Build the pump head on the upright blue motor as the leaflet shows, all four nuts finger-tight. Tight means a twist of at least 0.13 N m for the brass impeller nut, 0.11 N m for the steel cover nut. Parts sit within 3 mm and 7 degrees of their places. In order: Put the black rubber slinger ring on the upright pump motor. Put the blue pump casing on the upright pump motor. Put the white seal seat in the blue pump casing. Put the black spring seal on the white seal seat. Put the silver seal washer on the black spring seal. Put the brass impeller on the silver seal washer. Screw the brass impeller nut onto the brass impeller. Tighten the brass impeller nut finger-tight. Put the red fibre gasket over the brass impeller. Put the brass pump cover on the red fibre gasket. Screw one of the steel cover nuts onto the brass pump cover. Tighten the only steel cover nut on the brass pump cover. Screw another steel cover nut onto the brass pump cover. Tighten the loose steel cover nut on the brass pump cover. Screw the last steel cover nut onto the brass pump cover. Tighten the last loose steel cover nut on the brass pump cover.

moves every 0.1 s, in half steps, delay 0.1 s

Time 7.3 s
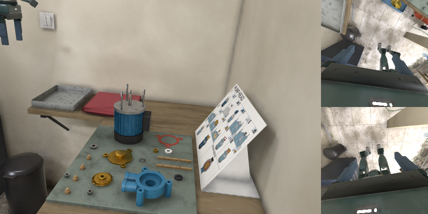C522 R353554369501600501511501401110e351507294 L365542486500600500511500401110e291488501

hold
B500502500
B501507500
B503514500
B505520500
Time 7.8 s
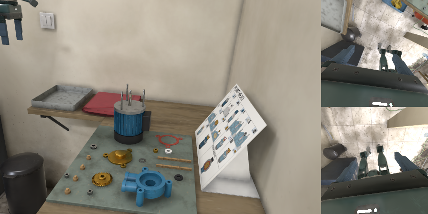C522 R353554370501600501511501401110e351507295 L365541488500600500511500401110e291488502

B506526500
B506531500
B506534500
B507535500
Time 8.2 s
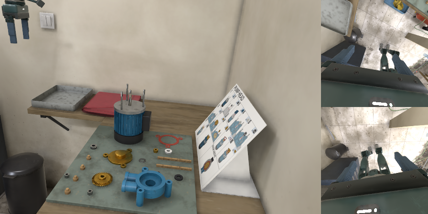C522 R355554382501600501511501401110e352507305 L366542499500600500511500401110e292488512

B507535500
B507533500
B506530500
B505526500
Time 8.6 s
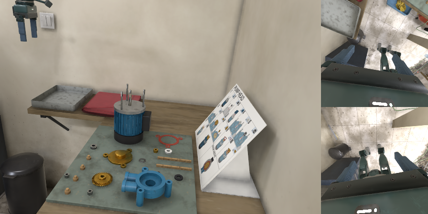C522 R356554397501600501511501401110e353507320 L368542514500600500511500401110e294488527

B504520500
B503513500
B502507500
B503503500
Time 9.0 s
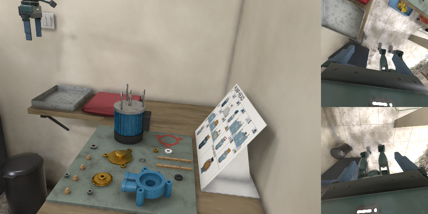C522 R357554405501600501511500401110e354507329 L368542522500600500511500401110e294488536

B508503500
B516507500
B524511499
B532515499
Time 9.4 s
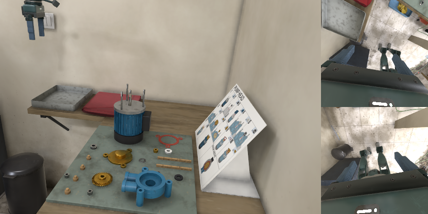C522 R360554407501600501511501401110e357507331 L372541524500600500511500401110e298488539

B539518499
B545521499
B551524499
B555526499
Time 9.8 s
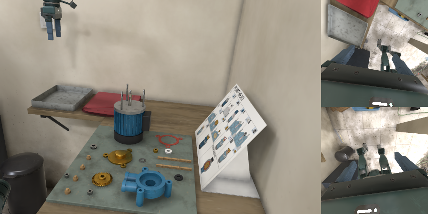C522 R377554416501600501511501401110e372507340 L389541534500600500510500401110e313488547

B559527498
B562528498
B565530498
B566530499
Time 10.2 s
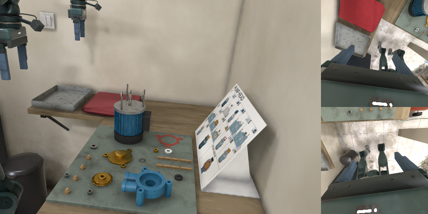C522 R401554430501600501510501401110e394507354 L413541548500600500510500400110e336488561

B566530499
B566530498
B564530498
B562529498
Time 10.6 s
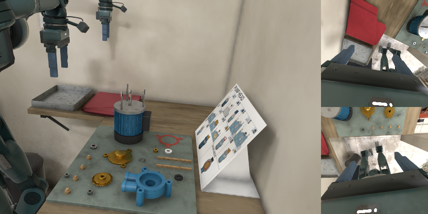C522 R427554445501600501510501400110e421507369 L440541563500600500509500400110e363488577

B557526499
B553524499
B548522499
B543520499
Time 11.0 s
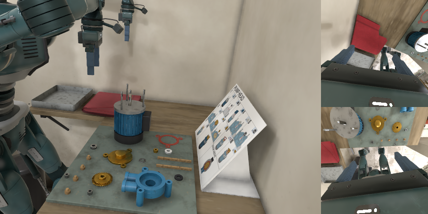C522 R450554458501600501509501400110e444507382 L463542576500600500509500400110e387488590

B536517499
B529513499
B522510499
B514506500
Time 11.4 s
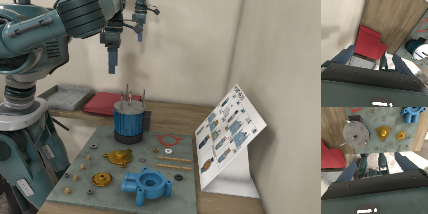C522 R464554466500600501509501400110e458507391 L478542584500600500509500400110e403488599

B506503500
hold
hold
hold
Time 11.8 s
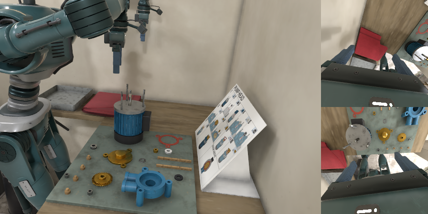C522 R466554468501600501509501400110e462507393 L480542585500600500509500400110e406488601

hold
R516512488500500500460
R534526475500500500460
R553548461500500500460
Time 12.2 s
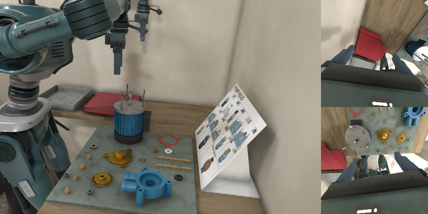C522 R468555466501600501509501400105e462508392 L480542585500600500509500400110e406488601

R567566453500500500460
R574578448500500500460
R576580444500500500463
R577582443
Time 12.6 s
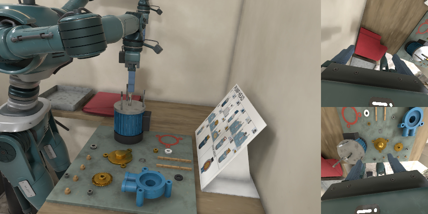C522 R482569456500600501509501400069e460517385 L480542585500600500509500400110e406488601

R580582444e494536485
R580582444e496532488
R580580444499500498500e499534496
R579582445e504534502
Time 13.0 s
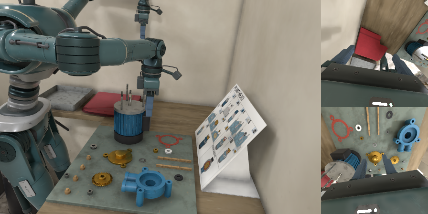C522 R499586444500600501509501400045e459526381 L480541585500600500509500400110e406488601

R580584444
R581578445
R577582446
R573576451
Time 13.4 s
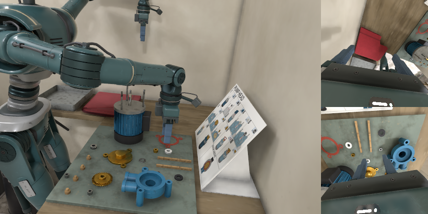C522 R515604432500600500509500400045e460533382 L480542585500600500509500400110e406488601

R562572460
R543560474
R523546488
R510530497
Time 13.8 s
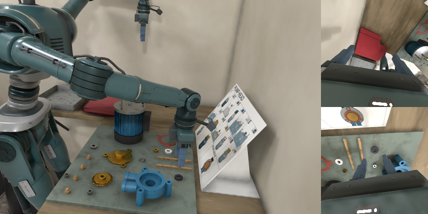C522 R526618424500600500509500400045e464542388 L480542585500600500509500400110e406488601

R504520502
R501514502500500500500
R501510502
hold
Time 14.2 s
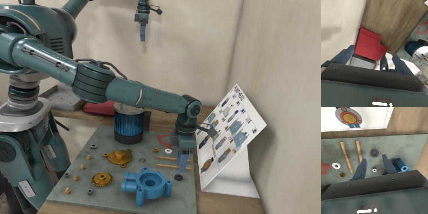C522 R527623424500600500509500400045e464544391 L480542585500600500509500400110e406488601

hold
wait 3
R500516500
R499532498
R497544500
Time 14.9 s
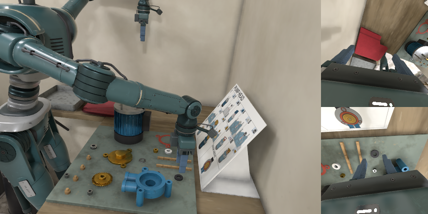C522 R528624424500600500509500400045e464545391 L480542585500600500509500400110e406488601

R500544500499500498500
R500536500
R500522500
hold
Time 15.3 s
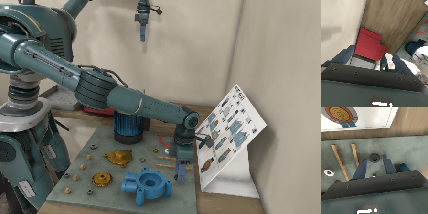C522 R527633424500600500509500400045e465550394 L480542585500600500509500400110e406488601

hold
R502500499
hold
hold
R500500500500500500479
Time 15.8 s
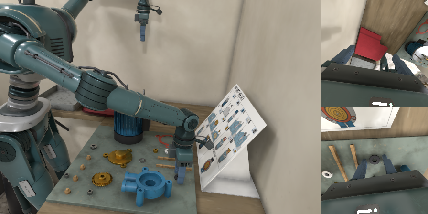C522 R527634424500600500509500400045e465550394 L480542585500600500509500400110e406488601

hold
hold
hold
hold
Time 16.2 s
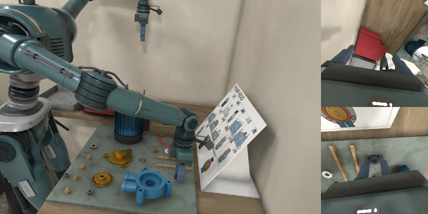C522 R527634424500600500509500400028e465550394 L480542585500600500509500400110e406488601

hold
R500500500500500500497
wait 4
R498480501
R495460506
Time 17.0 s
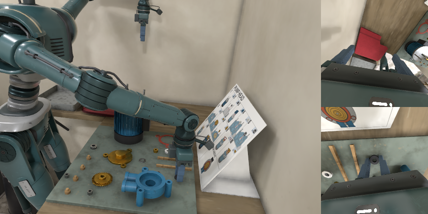C522 R527634424500600500509500400026e465550394 L480542585500600500509500400110e406488601

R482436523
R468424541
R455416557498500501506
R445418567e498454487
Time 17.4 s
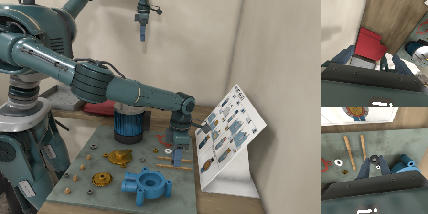C522 R523620430501600500509499400028e464544389 L480542585500600500509500400110e406488601

R443418571501500502500e501456494
R443418571e506458501
R443418574
R442420573
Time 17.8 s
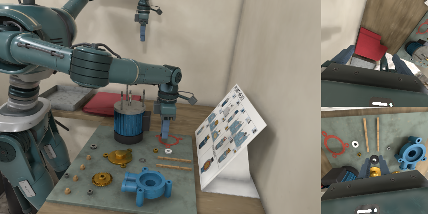C522 R511602445501600500509500400025e464534388 L480542585500600500509500400110e406488601

R444414573
R443418574
R444418573
R443420574
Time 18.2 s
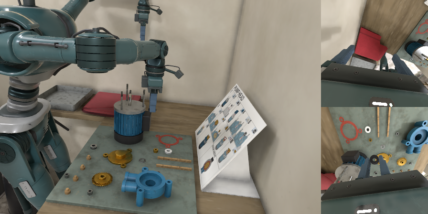C522 R498585460501600500509500400025e466527392 L480542585500600500509500400110e406489601

R437432580
R434448586
R437472580500500500500e517472564
R445490570
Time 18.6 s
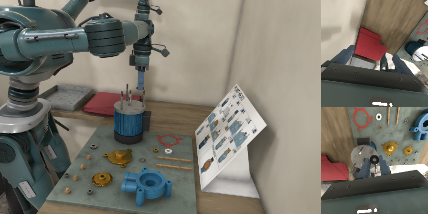C522 R485572477500600499509499400025e469519402 L480542585500600500509500400110e406489601

R457502554500500500500
R470506537
R484510522
R493512510
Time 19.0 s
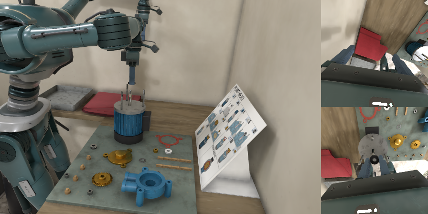C522 R477572487500600499509499400025e471517412 L480542585500600500509500400110e406488601

R500512503
R500508500
R500506500
hold
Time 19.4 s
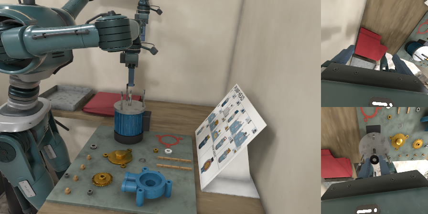C522 R477574488500600499509499400025e472518414 L480542585500600500509500400110e406488601

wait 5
R500502500
R500506500
R500510500
R500512500
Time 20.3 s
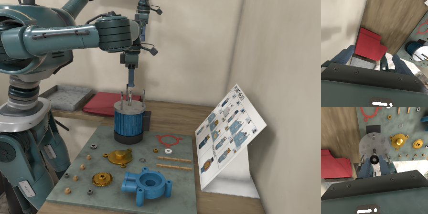C522 R477575488500600499509499400025e472518414 L480542585500600500509500400110e406488601

R500512500
R499510498
R499510498
R500510500
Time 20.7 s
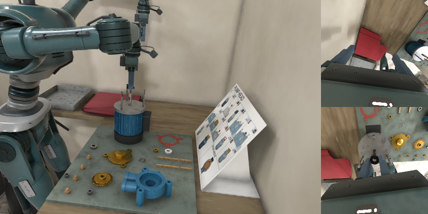C522 R477577488500600499509499400025e472519414 L480542585500600500509500400110e406488601

R500512500
R498510501
R500510500
R500512500
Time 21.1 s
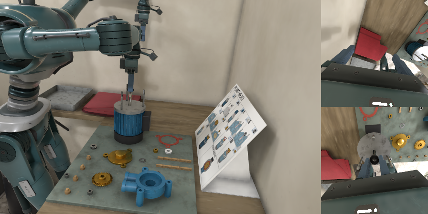C522 R476579488500600499509499400025e472521414 L480542585500600500509500400110e406488601

R500512500
R500510500
R500510500
R500512500
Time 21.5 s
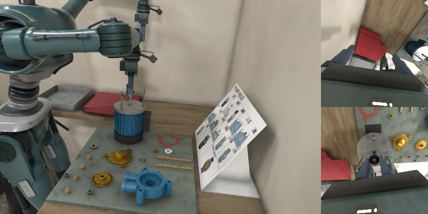C522 R476582488500600499509499400028e472522414 L480542585500600500509500400110e406488601

hold
R500504500
hold
hold
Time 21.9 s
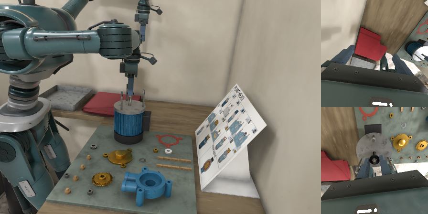C522 R476583488500600499509499400029e473523414 L480542585500600500509500400110e406488601

hold
R500510500
R500522500
R500534500
R500538500
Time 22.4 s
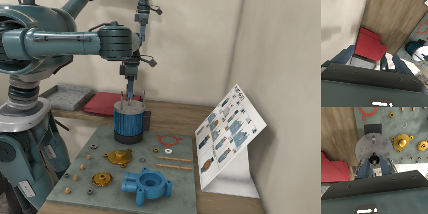C522 R476587488500600499509499400029e473524414 L480542585500600500509500400110e406488601

R500538500
R498534501
R500524500
R500518500
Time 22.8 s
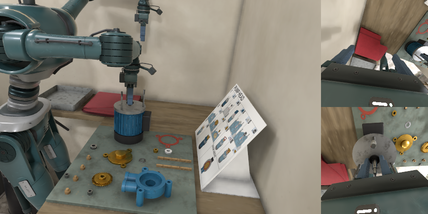C522 R476594488500600499509499400029e473528414 L480542585500600500509500400110e406488601

hold
hold
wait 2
R500500500500500500510
hold
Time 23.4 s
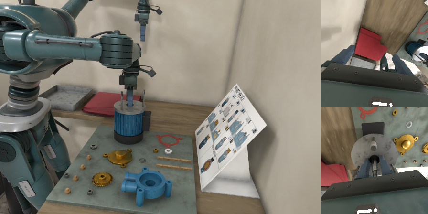C522 R477596488500600499509499400029e473529414 L480542585500600500509500400110e406488601

hold
hold
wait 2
R500482500
R500458500
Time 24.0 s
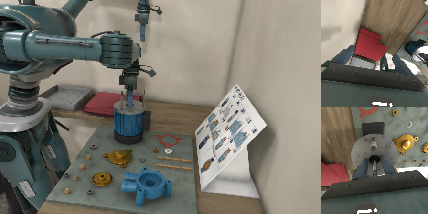C522 R477596488500600499509499400039e473529414 L480542585500600500509500400110e406488601

R501428502
R500408500500500500540e494448495
R502390499500502500540e491440494
R503396490500510500540e489444491
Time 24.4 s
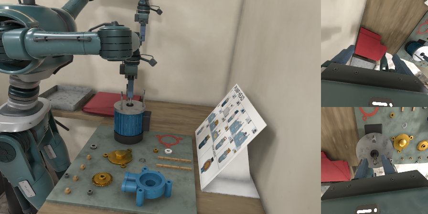C522 R477582488501600500509499400040e472522414 L480542585500600500509500400110e406488601

R513448461500544500540
R522506429500580500540
R528540410498598501539
R527546408500600500500
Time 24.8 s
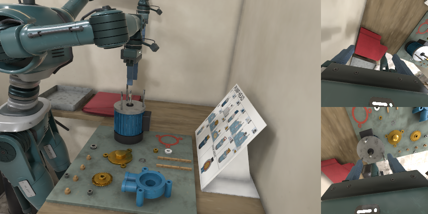C522 R479570480501600500479500402076e470515406 L480542585500600500509500400110e406488601

R528546410500600500500
R527546408499602498500e467512428
R528544410497600500500
R528544410499602498500
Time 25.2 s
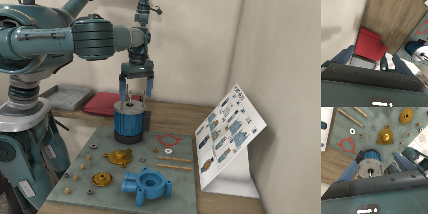C522 R485580461500600500419500441106e464519390 L480542585500600500509500400110e406488601

R528544410500602500500
R527544411500600500500
R527544411497600500500
R529544412499600498500e465518459
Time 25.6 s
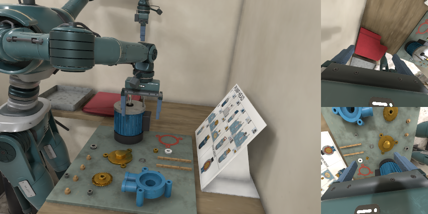C522 R491589442499600500401499512106e456524377 L480542585500600500509500400110e406488601

R528544410499602498500e466516463
R528544410499602498500e465516466
R528546410499602498500e470520472
R529542412499600498500e472518476
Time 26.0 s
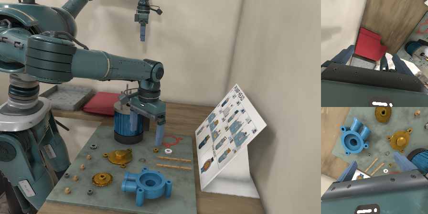C522 R497599423499600500435499576106e448528369 L480542585500600500509500400110e406488601

R524542421499594498500e480516483
R519542434499582498500e489512491
R514540455499552498500
R508538474499524498500
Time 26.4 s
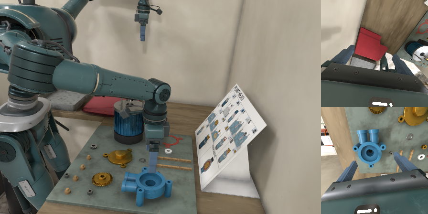C522 R502608407500600500497500600106e444531365 L480541585500600500509500400110e406488601

R505530489
R500522497
R500512500
R500508500
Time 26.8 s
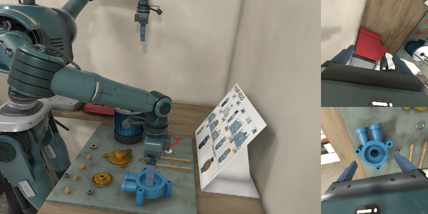C522 R503614403500600500508500600106e444533365 L480542585500600500509500400110e406488601

hold
hold
R501500502
hold
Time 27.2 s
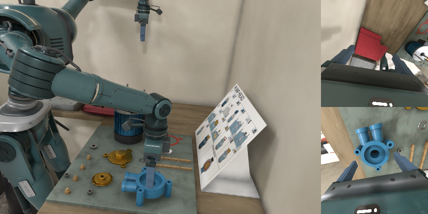C522 R503616403500600500508500600106e444534365 L480542585500600500509500400110e406488601

hold
hold
R498518501500502503500
R500536503
R501548502
